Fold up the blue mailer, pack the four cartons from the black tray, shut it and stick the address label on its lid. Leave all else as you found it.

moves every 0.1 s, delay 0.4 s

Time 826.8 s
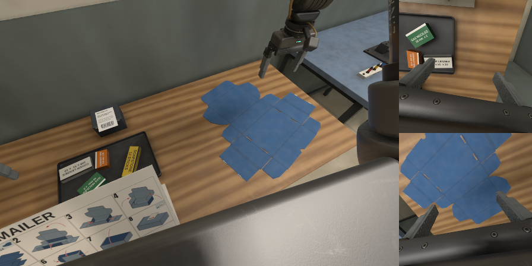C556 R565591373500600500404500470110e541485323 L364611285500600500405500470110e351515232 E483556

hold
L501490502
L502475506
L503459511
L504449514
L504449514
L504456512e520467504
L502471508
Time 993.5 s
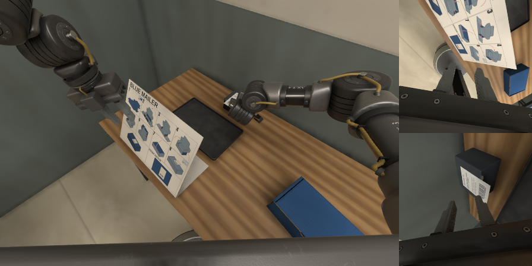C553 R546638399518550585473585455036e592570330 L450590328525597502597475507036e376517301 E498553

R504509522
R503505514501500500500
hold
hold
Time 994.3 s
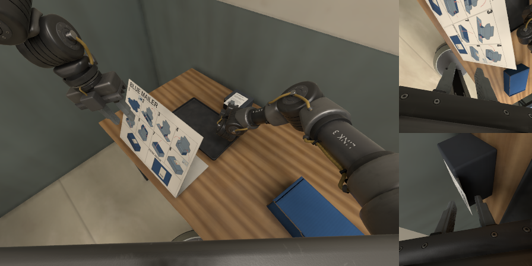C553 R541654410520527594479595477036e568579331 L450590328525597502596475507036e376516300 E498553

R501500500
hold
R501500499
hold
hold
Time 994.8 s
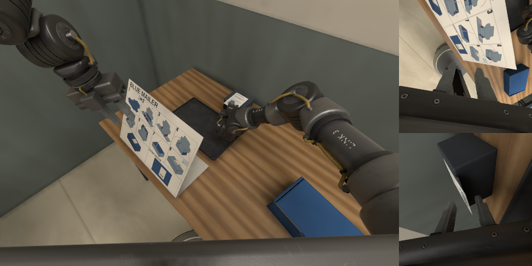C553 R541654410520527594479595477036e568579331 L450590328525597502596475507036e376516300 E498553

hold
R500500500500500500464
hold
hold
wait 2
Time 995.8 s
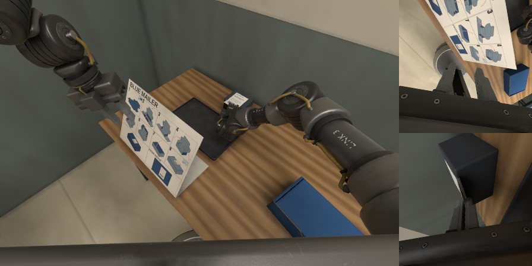C553 R541653410521526594479595478001e568579331 L450590328525597502596475507036e376516301 E498553

R490451490
R488446481502496500500
R485454468504490499500
R482470455506483498500
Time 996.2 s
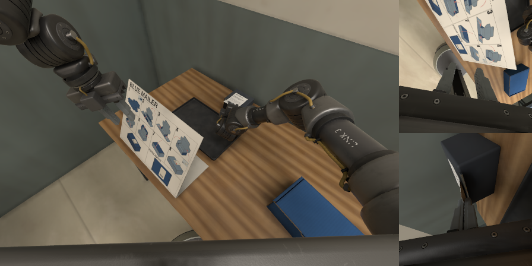C553 R540651408521526594479595478000e569577330 L450590328525597502596475507036e376516300 E498553

R480484447508480497500
R483493446508480496500e458469506
R485496451508482497500e459490502
R487496464506486498500e476504500
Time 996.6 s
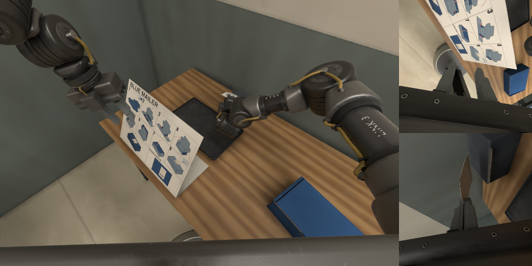C553 R534632399513524596481596479000e578566333 L450590328525597502596475507036e376516301 E498553

R493499480503492499500e491507500
R498500493e499505500
hold
hold
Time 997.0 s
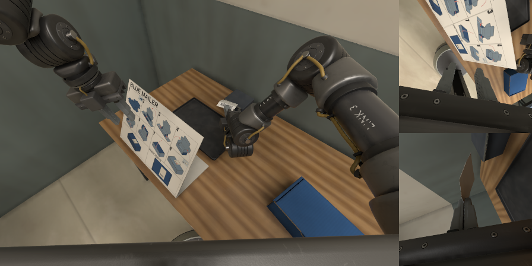C553 R528629380487513598490598485000e567554335 L450590328525597502596475507036e377516301 E498553

hold
hold
B500500499
B500500494
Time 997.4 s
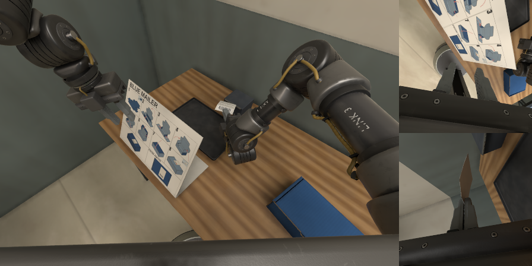C553 R527629376483512598491599486000e564556335 L450590328525597502597475507036e376517300 E498553

B500500484
B500500474
R502500500 B500500465
L502500501 B500500456
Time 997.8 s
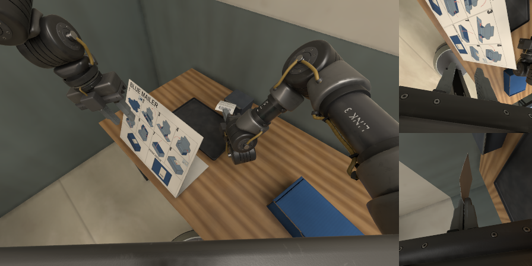C553 R527629376483512598492599486000e564556335 L450590328525597502596475507036e376517300 E498553

R502500500 B500500448
L502500500 B500500442
R501500499 B500500435
B500500429
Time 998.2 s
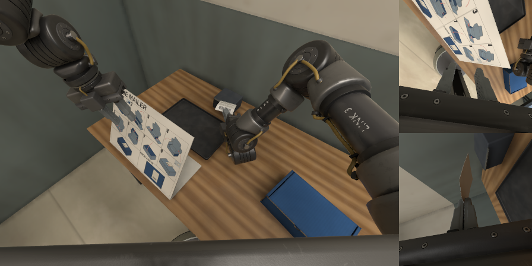C553 R527629376483512598492599486000e562556336 L450590328525597502596474507036e375517298 E498553

B500500424
R502500500 B500500421
L501499500 B500500420
B500500418
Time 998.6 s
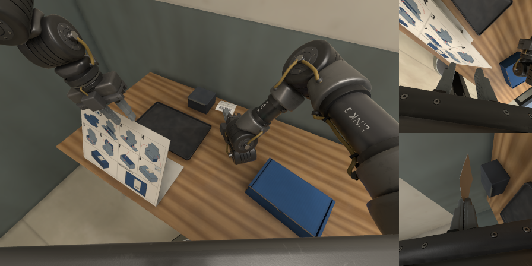C553 R527629376483512598492599486000e561556336 L450590328525597502596474507036e375517297 E498553

B500500418
B500500419
B500500422
B500500425
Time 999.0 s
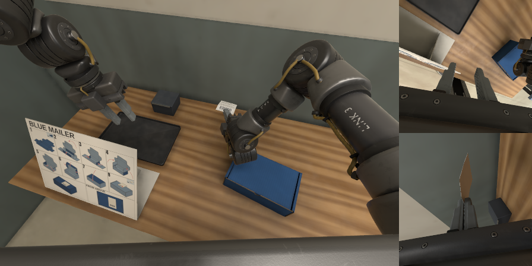C553 R528629376483512598492599486000e561556336 L450590328525597502596475507036e374517297 E498553

B500500430
B500500434
B500500441
R499500500 B500500449
